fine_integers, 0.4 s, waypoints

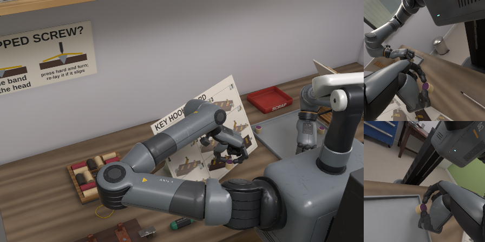R 350 -246 826, 0 -1 -100, -79 61 0, 8, tips 16 28 108, 25 61 109, 6 44 68, -13 40 60. L 381 51 897, 1 0 -100, 31 95 0, 8, tips 17 -28 108, 25 -61 109, 6 -44 68, -13 -41 60. Base. Camera -441 627 1793, 72 -35 -60, -43 -90 1
35048,-24619,82642,13775,-28195,71,827,1637,2787,10805,2524,6126,10934,560,4402,6771,-1327,4045,5971,38147,5106,89740,4967,30955,-53,793,1658,-2804,10790,2525,-6143,10930,560,-4352,6780,-1329,-4072,5980,0,0,0

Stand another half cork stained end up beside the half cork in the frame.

35448,-20444,83650,12017,-28967,94,0,1734,3379,10570,2427,5457,10619,560,4505,6390,-1327,4145,5771,38071,10135,98236,2707,31352,27,0,1755,-3398,10554,2428,-5471,10616,560,-4352,6480,-1329,-4172,5780,1,-7,3
